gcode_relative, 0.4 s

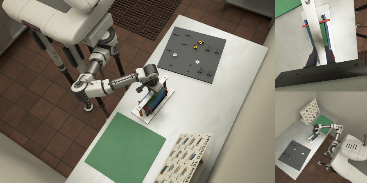R 606 -97 139, 0 0 -100, -99 13 0, 25. Base. Camera 964 -615 1416, -30 33 -89, 85 53 -9

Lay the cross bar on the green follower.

G91 G1 X0.0 Y1.0 Z-2.0 A0.0 B0.0 C-0.2 S0.1
